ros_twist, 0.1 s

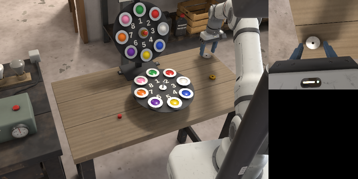R 728 -164 33, 0 0 -100, -23 97 0, 62. Camera -356 446 847, 72 -15 -68, -18 -98 2

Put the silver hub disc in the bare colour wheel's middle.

twist: {linear: {x: 0.000, y: 0.001, z: -0.020}, angular: {x: 0.00, y: 0.00, z: 0.00}}
gripper: {position: 0.062}
